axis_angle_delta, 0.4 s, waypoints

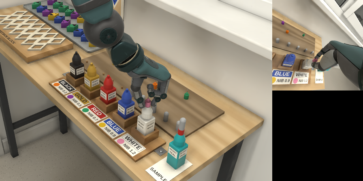R 596 -123 117, -1 2 -100, 96 -27 -1, 5, tips 15 31 124, 16 60 125, 7 44 67. Camera 206 -633 606, 46 67 -58, 84 -53 6

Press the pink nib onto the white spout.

position: -0.1 0.2 1.2; rotation: -0.39 -0.92 0.00 0.5; gripper: 0.8; thumb: 0.0 -0.1 0.0; index: -0.1 0.3 0.0; middle: 0.0 0.1 0.3
